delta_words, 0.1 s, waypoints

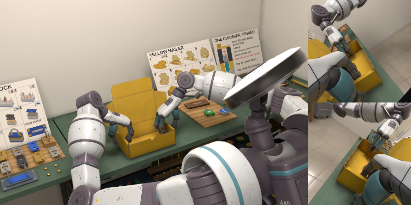R 16 928 1543, -1 100 0, -89 -1 -45, 20, tips 21 36 153, 30 76 153, 6 76 153. L -190 909 1427, 0 100 0, -89 0 -45, 20, tips 21 -36 153, 29 -76 154, 6 -76 154. Base. Camera 1849, -2 45 89, 100 5 0

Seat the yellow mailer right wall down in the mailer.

R left 4 down 2 near 1 tipright 1 close 8t500500501i499493498m501492497 L right 3 down 1 away 3 tipaway 0 close 8t500500500i500511496m500506497 B500500499
